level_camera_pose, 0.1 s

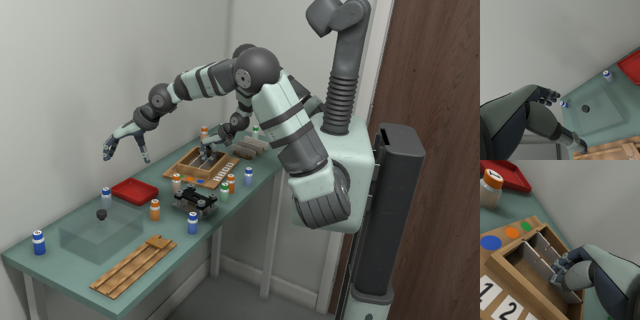R -58 777 1536, -5 100 1, -93 -5 37, 3, tips 12 32 105, 20 47 105, 5 47 105, -9 36 47. L -246 554 1079, 0 100 0, 99 0 -15, 81, tips 13 10 103, 18 -89 104, 3 -89 105, -11 -90 102. Base. Camera 825, 3 45 89, 100 -8 0
R486694634495600501407495537003t500500500i500500500m500500500r500500500 L439639520500600500599500485081t500500500i500500500m500500500r500500500 B500500500

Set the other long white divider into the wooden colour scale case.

R486688635495600502409495542014t501494500i500506500m500506500r500499504
